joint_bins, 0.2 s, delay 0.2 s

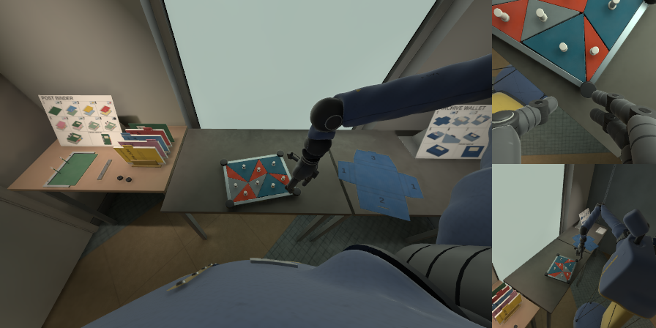R joints 104 54 -120 142 -72 -10 -129, 465 -274 134, 1 0 -100, 55 -83 0, 52, tips 0 -37 177, 15 37 180, -15 37 180. Torso joints 739. Base. Camera 129 -16 766, 60 -6 -80, -11 -99 0

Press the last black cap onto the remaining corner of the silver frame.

131 129 130 129 126 132 129 85 128 128 128 128 128 128 128 128 128 128 128 128 128
